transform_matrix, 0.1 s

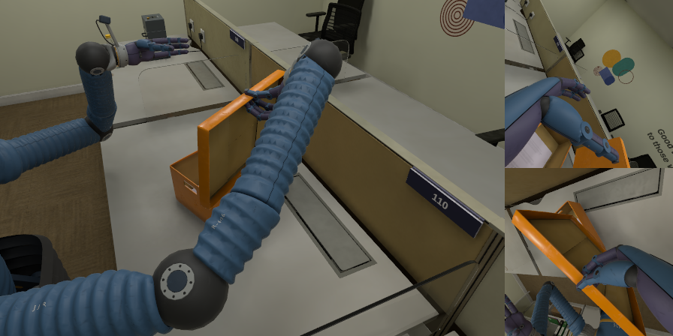R 812 25 493, -52 84 -17, 20 -8 -98, 0, tips 15 36 144, 23 51 142, 6 50 141, -10 48 137. L 698 301 549, 88 -47 5, -47 -86 21, 116, tips 15 27 139, 23 -111 142, 6 -111 142, -11 -111 137. Camera 507 -721 877, 30 73 -61, 92 -39 -1
right matrix: 0.832 0.202 -0.517 0.812 0.540 -0.078 0.838 0.025 0.129 -0.976 -0.174 0.493; gripper: 0.000; thumb: 0.015 0.036 0.144; index: 0.023 0.051 0.142; middle: 0.006 0.050 0.141; ring: -0.010 0.048 0.137
left matrix: 0.051 -0.470 0.881 0.698 0.208 -0.858 -0.469 0.301 0.977 0.207 0.054 0.549; gripper: 0.116; thumb: 0.015 0.027 0.139; index: 0.023 -0.111 0.142; middle: 0.006 -0.111 0.142; ring: -0.011 -0.111 0.137

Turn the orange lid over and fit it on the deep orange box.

right matrix: 0.853 0.109 -0.511 0.823 0.509 0.052 0.859 0.038 0.121 -0.993 -0.011 0.496; thumb: 0.017 0.054 0.142; index: 0.021 0.040 0.137; middle: 0.006 0.047 0.140; ring: -0.010 0.045 0.136
left matrix: 0.052 -0.470 0.881 0.698 0.206 -0.858 -0.470 0.300 0.977 0.206 0.052 0.548
